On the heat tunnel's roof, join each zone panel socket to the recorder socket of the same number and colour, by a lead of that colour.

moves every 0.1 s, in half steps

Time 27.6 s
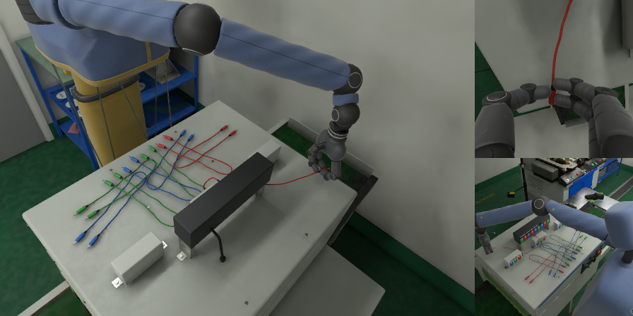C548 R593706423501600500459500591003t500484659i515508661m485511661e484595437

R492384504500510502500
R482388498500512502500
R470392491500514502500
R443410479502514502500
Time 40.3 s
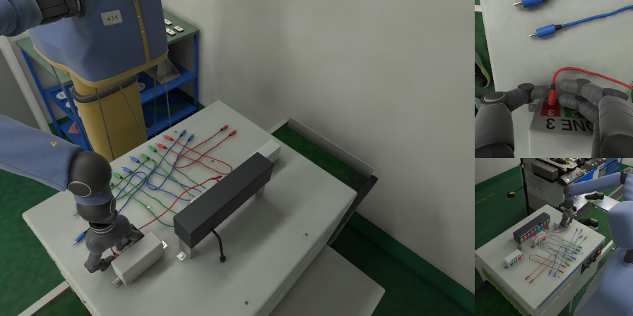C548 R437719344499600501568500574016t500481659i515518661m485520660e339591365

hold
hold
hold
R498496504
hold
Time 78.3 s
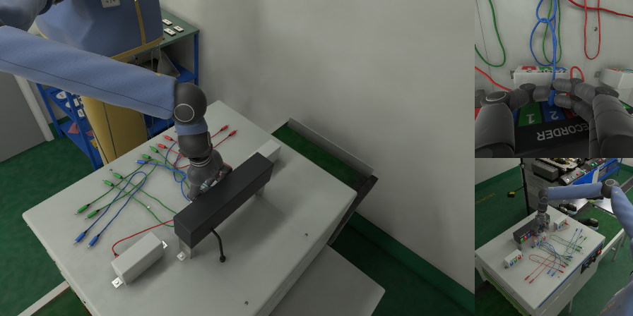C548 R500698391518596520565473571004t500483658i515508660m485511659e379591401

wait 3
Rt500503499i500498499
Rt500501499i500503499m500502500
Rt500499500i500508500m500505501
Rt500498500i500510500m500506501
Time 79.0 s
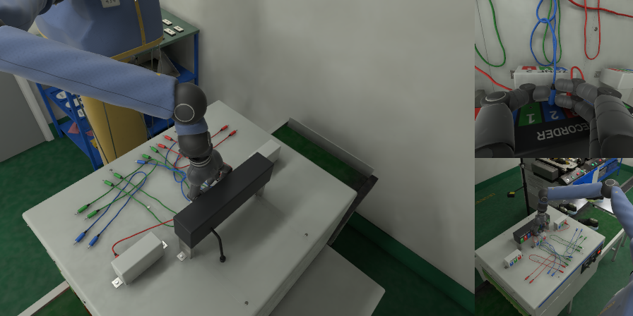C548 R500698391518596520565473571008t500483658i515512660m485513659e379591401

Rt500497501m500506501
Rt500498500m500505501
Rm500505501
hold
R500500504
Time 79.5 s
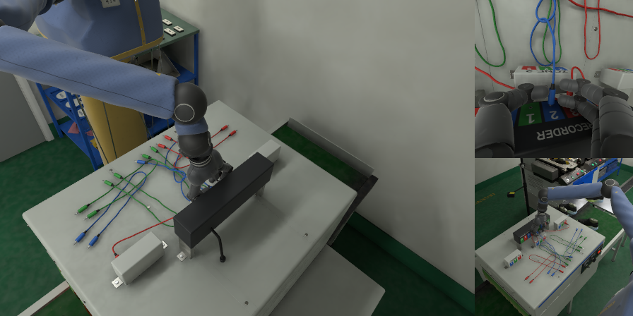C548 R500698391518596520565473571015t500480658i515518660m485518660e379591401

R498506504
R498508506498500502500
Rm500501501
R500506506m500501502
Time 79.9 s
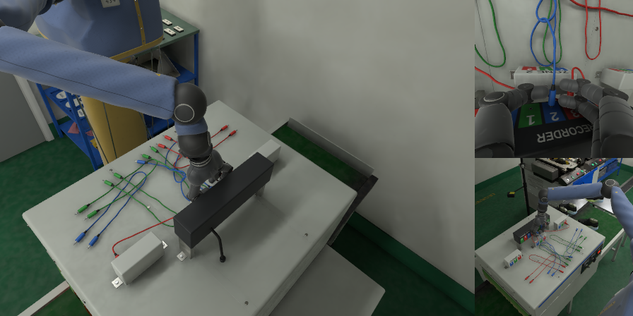C548 R500699392518596519565474571016t500480658i515518660m485519659e379592401

R500506504500500502500
Rm500501503
hold
hold
R500502504t500505500i500495500m500497501
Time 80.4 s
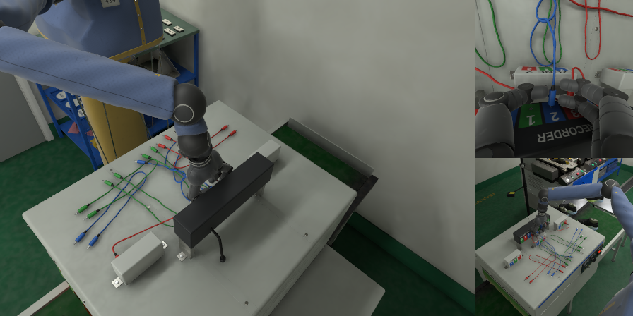C548 R500699392518596519565473571016t500480658i515518660m485518659e379592401

R500500504m500496501
Ri500495500m500496501
Rt500498500i500495500m500496501
Ri500495500m500495500
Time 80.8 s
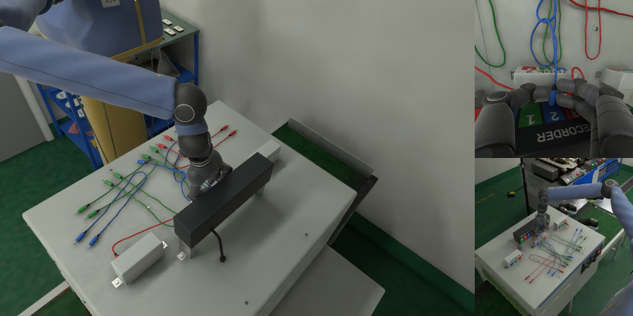C548 R500699392518596519565474571008t500483659i515512660m485515660e379592401

Ri500495500m500495500
Ri500495500m500495500
Ri500495500m500500501
Rt500502500i500499500m500499500
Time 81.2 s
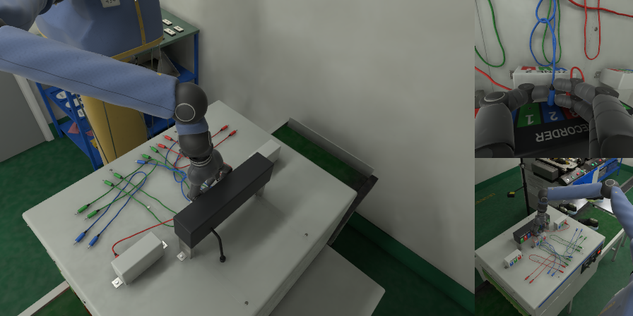C548 R500698392518596519565474571007t500481659i515507661m485512660e379591401

Rt500505498i500498498m500497498
Ri500498498
R500502504
R500500504500500502500
R502498500504498508500
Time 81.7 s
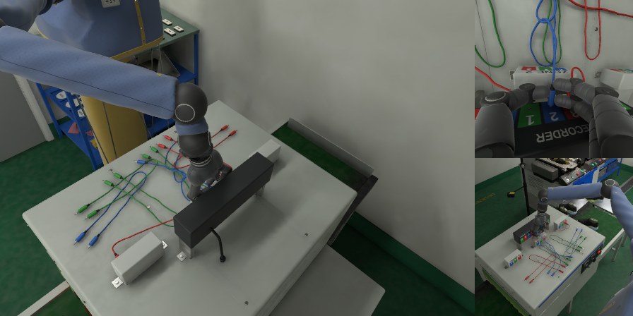C548 R500699392518596519565474571005t500482658i515508660m485512659e379592401

R504496496508494514500
R510496494508494512500m500497500
R510498494
R508498494t500504499i500496498
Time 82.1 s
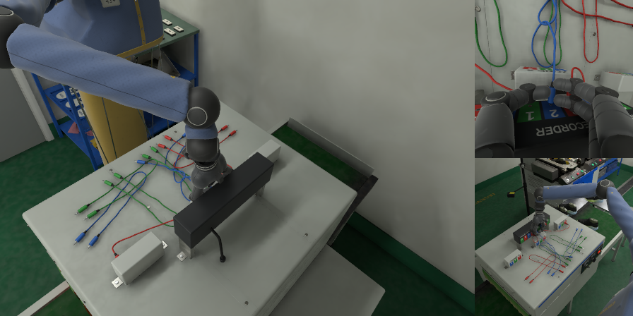C548 R500698391511596524564474573004t500483658i515508661m485511659e387591403

R510500492
R512500490t500505498i500495497m500496499
R514500488
R516500488t500506497i500493496m500495498
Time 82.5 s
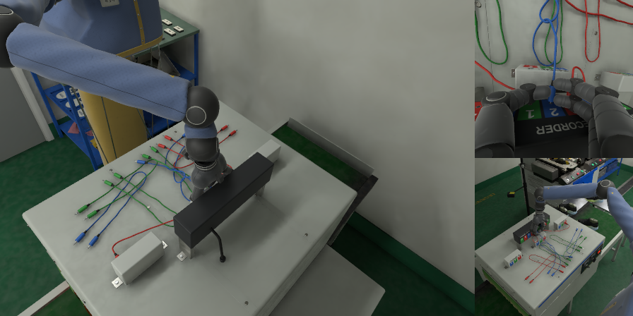C548 R501698390512597523562474574003t500483658i515508661m485510660e388591403

hold
R512498490t500507497
R508498494
R506498498t500508496i500492495m500494497
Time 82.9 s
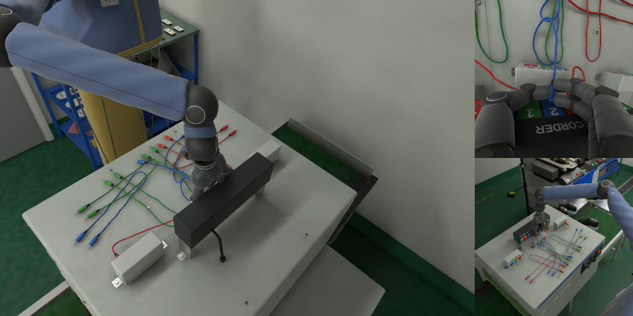C548 R501698390513597523562474574003t500484658i515508661m485510660e387591403

R502498500
R502498502t500509495i500491495
R502498502
Rt500510495i500490495m500493497
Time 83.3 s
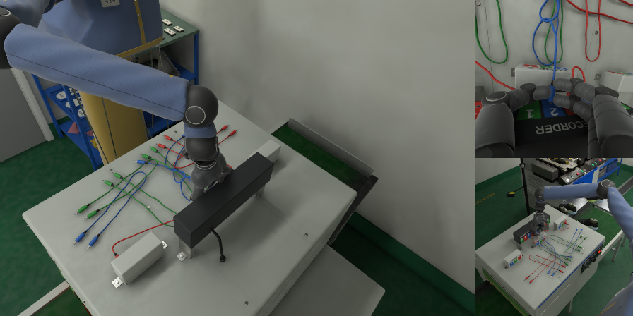C548 R501698390513597523562474574003t500484658i515508661m485510659e386591403

R502500502
Rt500511494i500489494m500492496
hold
Rt500512493i500488493m500491495
R502498502506504508500
R500498502508500510500t500513493m500490495
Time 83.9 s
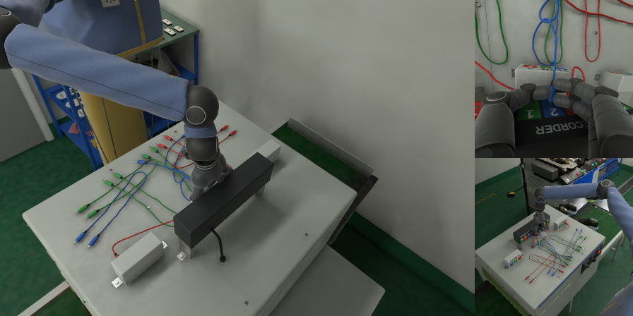C548 R500698391512596523562474574003t500484659i515508661m485510659e387591403

R502498500508500510500e546496515
R504498498508502510500t500514492i500487492e555488519
R506498496508504512500
R508496494510504512500t500515491i500486491m500489494e569490524
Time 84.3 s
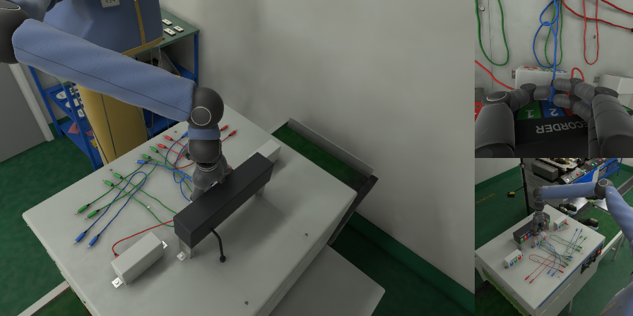C548 R500698391508596526562474574003t500484659i515508662m485510660e391588405

R510496494510504512500e567494524
R510496494510506514500t500516491i500485491m500488494e569500524
R508498492506502508500e544502515
R506502490500496500500t500517490i500484490m500487493
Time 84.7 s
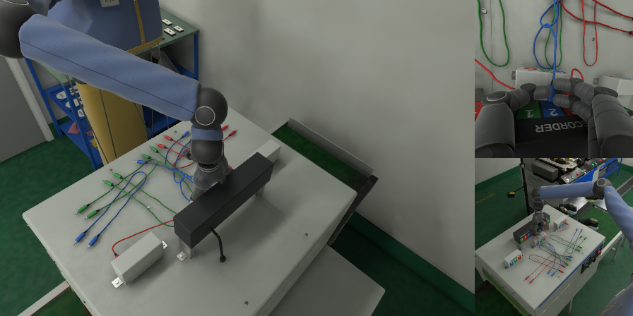C548 R500697391507596528561474575002t500484659i515508662m485509660e393586406

R504504492496498498500t500518489
R504504496496504496500
R506502498498508498500t500519488i500483489m500486492
R506502500498510498500
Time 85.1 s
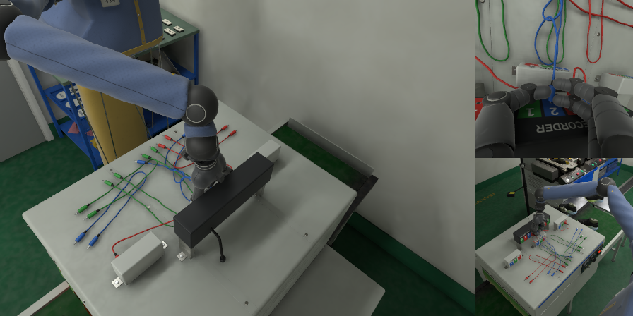C548 R500698390512597522559475577002t500484659i515508662m485509660e387586404

R508500500504512504500t500520487i500482488m500485491
R510498502512516510500
R510498500512512512500
R510498496512504514500t500521486i500481488m500484490
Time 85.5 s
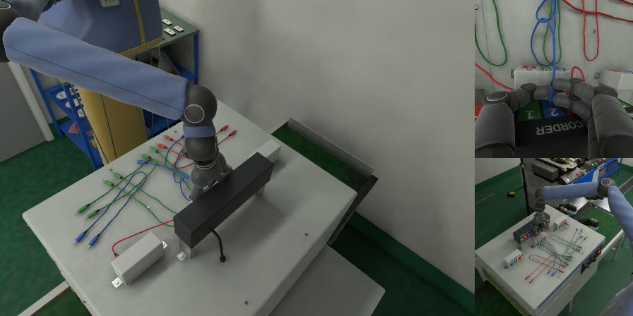C548 R500698391513596523565474572002t500484659i515508662m485509660e387588404

R508498494510498512500
R508500494506498508500
R506500494504500506500
R502500496
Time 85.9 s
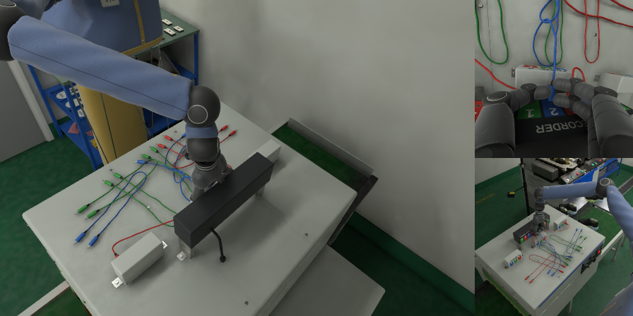C548 R500698390511596524561474575002t500484659i515508662m485509660e389587404

hold
R504500500
hold
hold
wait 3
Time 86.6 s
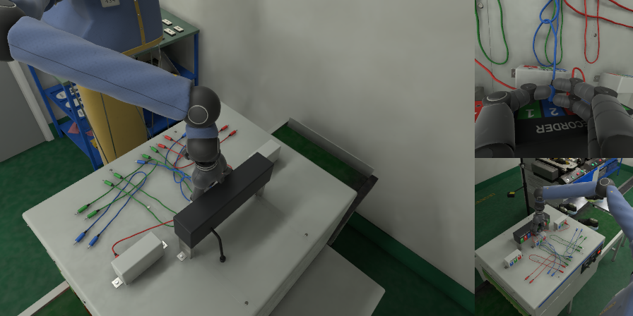C548 R500698390511596525562474574002t500484659i515508662m485509660e389587404

hold
R506500498
R506500498506504508500
R508500496
R510500494
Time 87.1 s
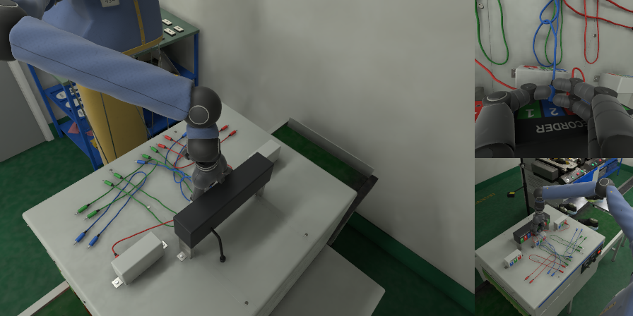C548 R500698390510596525561474575002t500484659i515508662m485509660e390587405

R514500490506504508500
R516500488
R518500486
R520500483
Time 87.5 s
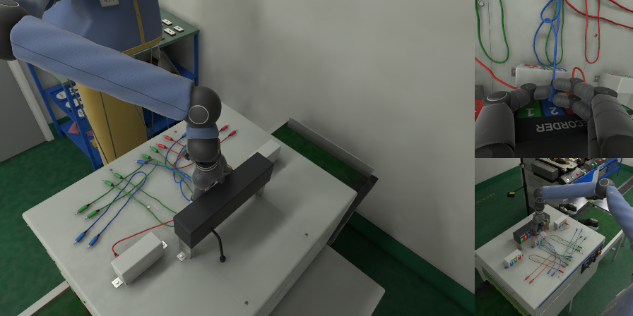C548 R501698390511596525560474575002t500484659i515508662m485509660e391587405

R522500481
R523500479
R525500477
R506502500500500500500
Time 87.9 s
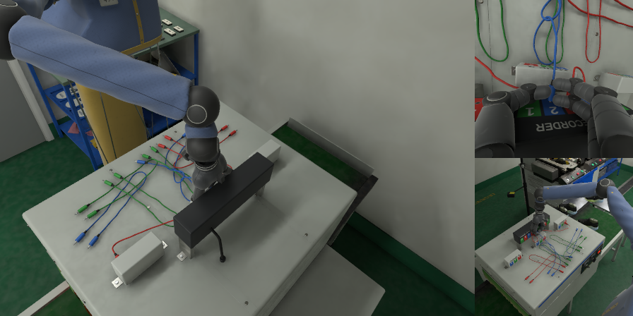C548 R501698390513596523559474576002t500484660i515508662m485509660e391588405

hold
Rt500522485i500481487m500483489
hold
hold
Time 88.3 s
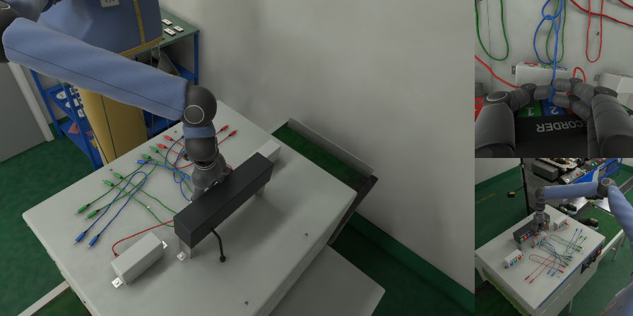C548 R501698390514596523559474576002t500484659i515507662m485509660e387588403

hold
R506502502
hold
hold
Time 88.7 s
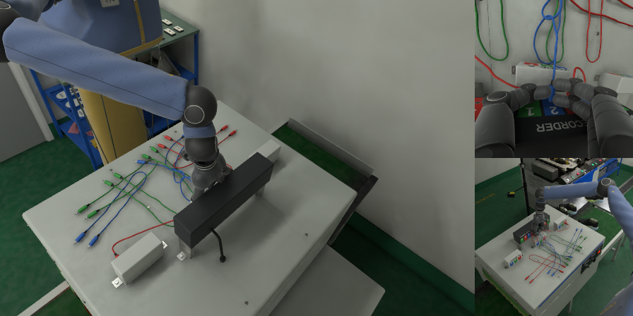C548 R501698390513596523559474576002t500484659i515507662m485509660e387588404

R502500506t500520487i500483489m500486491
R500500508t500511493i500494494m500495495
Rt500501498i500506498m500505499
R500502508t500497500i500510499m500509500
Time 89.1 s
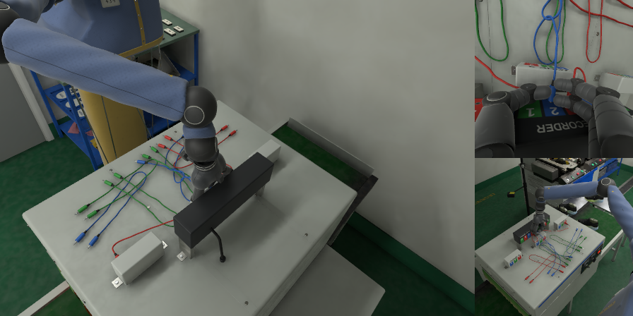C548 R501698390513596523559474576003t500484659i515509661m485510659e386587403

R500500510502504504500t500496500i500510499m500509501
R500500510500506502500t500496500i500507500m500509501
R498502512498510500500t500497500i500503500m500508502
R496504512496510498500
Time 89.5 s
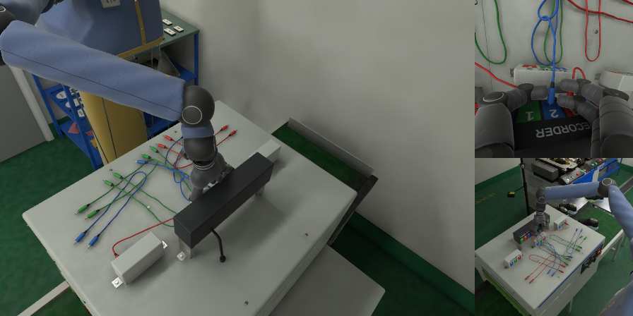C548 R500699391515596522563474573015t500480658i515518660m485517658e384588403

R496502510496508498500t500500501i500499501m500506503
R496502508498506500500t500501500i500499500
Rm500506504
R500502508t500501500
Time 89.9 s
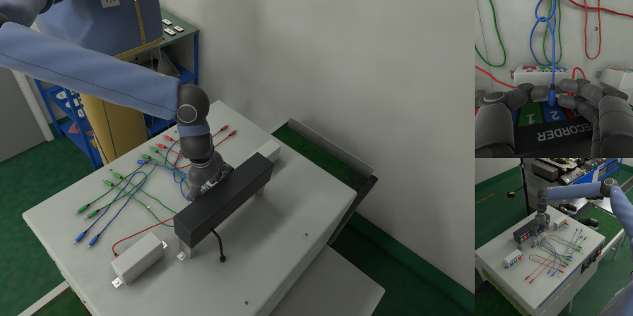C548 R500699391517596520565474571015t500480659i515518660m485518658e381589402

Rm500505504
hold
Rt500504500i500496500m500500503
R500500508t500505500i500495500m500497502
Rt500500499i500495500m500497501
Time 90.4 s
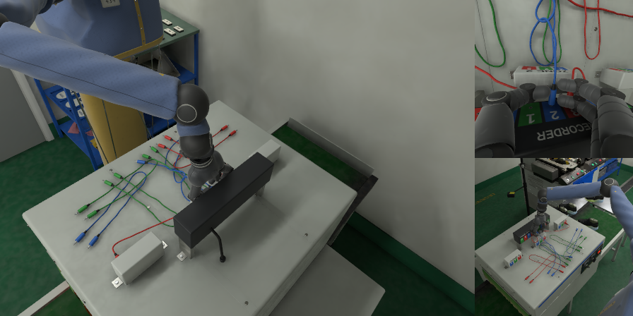C548 R500699391517596521565474571010t500483659i515514660m485516660e381589402

Rt500498499i500495500m500496500
Ri500495500m500496500
R498500506i500495500m500496501
Ri500495500m500496501
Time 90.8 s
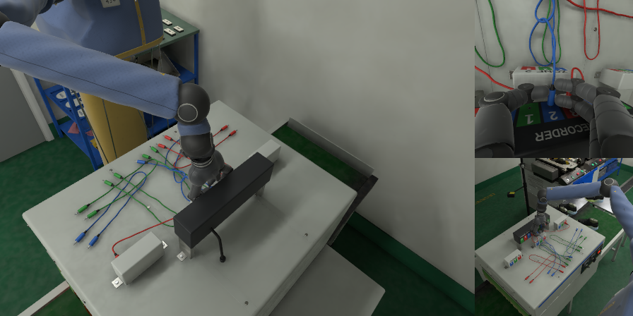C548 R500699392517596520565474571008t500481658i515509660m485512660e381589402

R498500504i500495500m500496501
Rt500501500i500500499m500495500
Ri500501499m500495500
Rt500502500i500498499m500499500
Rt500509496i500492497m500494497
